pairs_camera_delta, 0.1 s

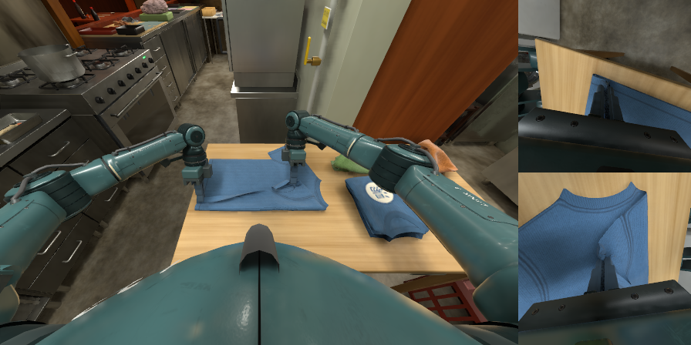R 124 27 628, 1 92 40, 0 40 -92, 3. L -195 82 581, 0 92 40, 0 -40 92, 4. Base. Head 0 49. Camera 1317, 0 -66 -75

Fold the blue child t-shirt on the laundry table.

R: position x=+0 y=-1 z=-3 rotation rx=-0.1 ry=+0.0 rz=+0.0 grip=-2 | L: position x=+0 y=+0 z=-1 grip=+2 | base forward=+0 left=+0 turn_left=+0.0 | head pan=+0.1 tilt=+0.0
